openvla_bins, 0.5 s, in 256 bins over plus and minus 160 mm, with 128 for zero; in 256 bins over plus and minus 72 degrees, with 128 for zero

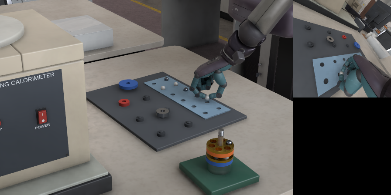R 176 5 1412, 1 90 43, -97 -9 21, 2, tips 18 34 106, 18 57 108, 7 44 66, -10 40 58, -21 40 53. Base. Camera 631, -1 -90 -43

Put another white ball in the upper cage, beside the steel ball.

128 121 125 128 128 128 0 128 128 128 128 127 127 128 129 126 128 130 127 128 128 127 128 128 128
